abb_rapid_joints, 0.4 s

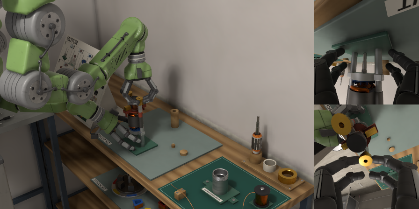R joints -18 -24 81 55 101 161 149, 432 -111 203, -7 -14 -99, 90 -43 0, 19, tips 18 -19 131, 18 16 131, -18 12 130, -18 -12 130. L joints -40 -11 -11 110 156 47 96, 430 -50 41, 65 -37 -66, 48 88 -2, 92, tips 18 54 146, 18 -55 146, -18 -54 147, -18 54 147. Torso joints 802. Base. Camera -329 -1300 927, 51 73 -46, 81 -59 -5
T_ROB_R: MoveAbsJ [-18.1,-23.9,80.7,54.6,100.6,161.5,148.7], vmax, fine, tool0;
T_ROB_R: g_MoveTo 19.1;
T_ROB_R: Set_thumb [18.2,-18.8,130.9];
T_ROB_R: Set_index [18.4,16.4,131.1];
T_ROB_R: Set_middle [-18.4,12.0,129.7];
T_ROB_R: Set_ring [-18.4,-12.3,129.8];
T_ROB_L: MoveAbsJ [-39.9,-10.7,-11.4,109.9,155.8,46.7,95.5], vmax, fine, tool0;
T_ROB_L: g_MoveTo 92.4;
T_ROB_L: Set_thumb [18.5,53.8,146.1];
T_ROB_L: Set_index [18.4,-54.6,146.2];
T_ROB_L: Set_middle [-18.4,-53.7,146.6];
T_ROB_L: Set_ring [-18.4,53.9,146.8];
Set_torso [802.1];
Set_base [0.0,0.0,0.0];

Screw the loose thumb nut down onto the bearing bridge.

T_ROB_R: MoveAbsJ [-18.0,-23.9,80.7,54.3,101.5,160.4,149.9], vmax, fine, tool0;
T_ROB_R: g_MoveTo 19.4;
T_ROB_R: Set_thumb [18.2,-19.7,130.6];
T_ROB_R: Set_index [18.4,17.4,131.0];
T_ROB_R: Set_middle [-18.4,12.4,130.0];
T_ROB_R: Set_ring [-18.4,-13.8,129.8];
T_ROB_L: MoveAbsJ [-41.0,-10.0,-11.9,108.1,152.3,46.8,97.8], vmax, fine, tool0;
T_ROB_L: g_MoveTo 95.6;
T_ROB_L: Set_thumb [18.7,52.3,146.7];
T_ROB_L: Set_index [18.4,-59.4,146.8];
T_ROB_L: Set_middle [-18.4,-54.3,146.5];
T_ROB_L: Set_ring [-18.4,54.2,146.8];
Set_torso [801.1];
Set_base [-0.2,0.1,0.0];
